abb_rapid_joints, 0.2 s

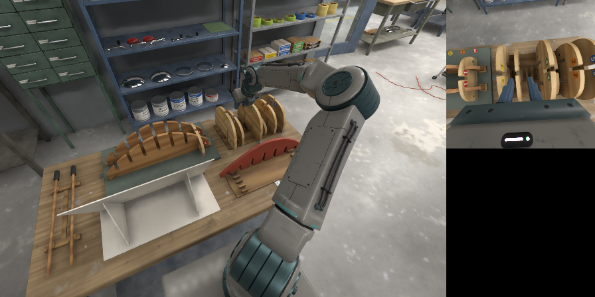R joints 64 53 59 88 -50 40 5, 665 -266 1055, 46 1 -89, 1 -100 0, 28. Torso joints 599. Base. Camera -4 118 1610, 62 -28 -74, -41 -91 0
MoveAbsJ [63.6,52.8,59.3,87.7,-50.4,40.3,5.4], vmax, fine, tool0;
g_MoveTo 28.5;
Set_torso [599.4];
Set_base [0.0,0.0,0.0];

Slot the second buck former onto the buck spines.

MoveAbsJ [64.6,58.0,60.5,78.2,-49.0,44.1,-3.1], vmax, fine, tool0;
